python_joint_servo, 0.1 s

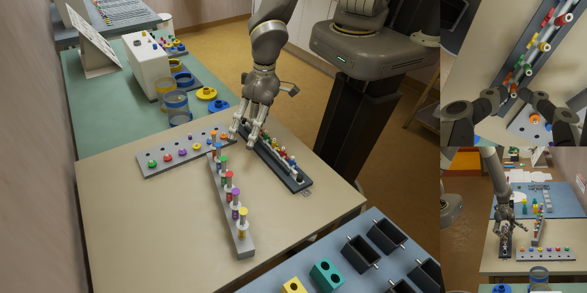R joints -27 27 -14 136 14 22 -48, 414 82 86, 0 0 -100, 80 61 0, 15, tips 0 -21 176, 30 122 159, 0 18 178, -30 124 157. Torso joints 869. Base. Camera 727 634 599, -22 -68 -70, -94 34 -4
arm.servo_j([-0.463, 0.467, -0.249, 2.377, 0.244, 0.379, -0.830])
arm.gripper.move(0.015)
arm.move_thumb(0.000, -0.021, 0.176)
arm.move_index(0.030, 0.122, 0.159)
arm.move_middle(0.000, 0.018, 0.178)
arm.move_ring(-0.030, 0.124, 0.157)
torso.move(0.869)
base.move(0.000, 0.000, 0.000)

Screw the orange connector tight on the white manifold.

arm.servo_j([-0.421, 0.472, -0.202, 2.378, 0.202, 0.359, -0.934])
arm.move_index(0.030, 0.125, 0.156)
